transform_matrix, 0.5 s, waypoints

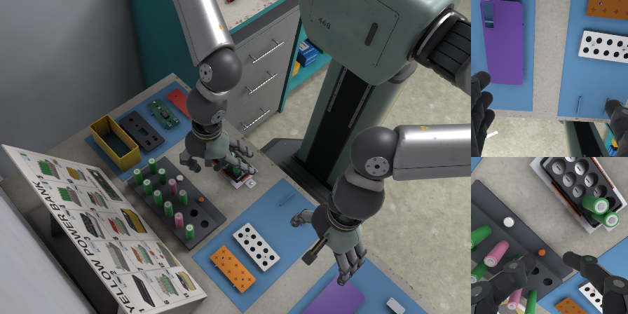R 519 -30 104, -1 0 -100, -78 63 1, 28, tips 0 -23 145, 23 100 131, 0 22 147, -23 101 131. L 490 279 155, 0 0 -100, -1 -100 0, 123, tips 0 71 145, 23 -69 147, 0 -69 147, -23 -69 147. Base. Camera 853 336 968, -40 -34 -85, -72 69 6
right matrix: -0.630 -0.777 -0.010 0.519 -0.777 0.630 0.000 -0.030 0.006 0.008 -1.000 0.104; gripper: 0.028; thumb: 0.000 -0.023 0.145; index: 0.023 0.100 0.131; middle: 0.000 0.022 0.147; ring: -0.023 0.101 0.131
left matrix: 1.000 -0.007 0.000 0.490 -0.007 -1.000 -0.001 0.279 0.000 0.001 -1.000 0.155; gripper: 0.123; thumb: 0.000 0.071 0.145; index: 0.023 -0.069 0.147; middle: 0.000 -0.069 0.147; ring: -0.023 -0.069 0.147
base: 0.000 0.000 0.000

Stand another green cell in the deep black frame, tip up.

right matrix: -0.708 -0.706 -0.001 0.591 -0.706 0.708 -0.005 -0.032 0.004 -0.003 -1.000 0.087; thumb: 0.000 -0.024 0.145; index: 0.023 0.102 0.130; ring: -0.023 0.103 0.129
left gripper: 0.122
